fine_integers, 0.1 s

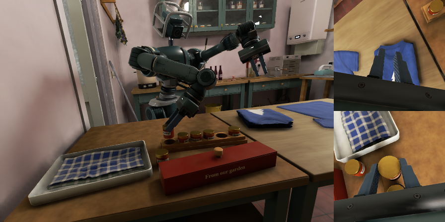R 484 -443 910, -40 -55 -74, -81 59 0, 39. L 631 -48 1066, 43 -19 -88, -88 -30 -36, 18. Base. Camera 888 -768 1105, -76 60 -26, 64 77 -8
48364,-44307,90972,11123,-21763,4292,3917,63145,-4822,106579,-23351,17926,-7113,1832,0,0,0

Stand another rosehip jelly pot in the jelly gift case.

48535,-44190,89878,11505,-21693,4409,2929,63130,-4828,106589,-23353,17928,-7117,1832,-4,-25,-6
